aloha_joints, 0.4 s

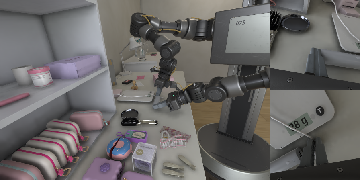R joints 107 42 -136 137 -75 -18 -97, 359 -392 18, 4 -31 -95, -99 -14 0, 6. L joints 73 -14 -113 73 0 -23 -92, 497 -319 24, 34 -84 -42, -93 -37 0, 0. Torso joints 554. Camera 995 17 368, -67 -64 -38, -65 75 -10
[1.267, -0.242, -1.970, 1.278, -0.004, -0.398, -1.603, 0.00, 1.866, 0.729, -2.379, 2.392, -1.305, -0.315, -1.694, 0.06, 0.554]

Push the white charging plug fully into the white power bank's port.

[1.267, -0.242, -1.970, 1.278, -0.004, -0.398, -1.603, 0.00, 1.852, 0.749, -2.371, 2.443, -1.319, -0.413, -1.883, 0.07, 0.554]
